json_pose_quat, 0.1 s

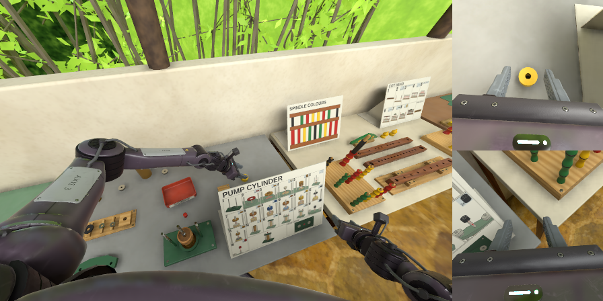R 368 -423 97, 68 -18 -71, -25 -97 0, 50. L 577 -32 69, 29 -65 -70, -92 -40 0, 54. Base. Camera 133 6 710, 67 7 -74, 10 -99 0
{"right": {"position": [0.368, -0.423, 0.097], "rotation": [0.047, 0.916, -0.119, 0.380], "gripper": 0.050}, "left": {"position": [0.577, -0.032, 0.069], "rotation": [0.210, 0.771, -0.507, 0.323], "gripper": 0.054}, "base": [0.000, 0.000, 0.000]}

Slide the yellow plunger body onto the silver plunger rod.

{"right": {"rotation": [0.048, 0.916, -0.119, 0.379]}, "left": {"position": [0.573, -0.032, 0.066], "rotation": [0.210, 0.771, -0.508, 0.322]}}
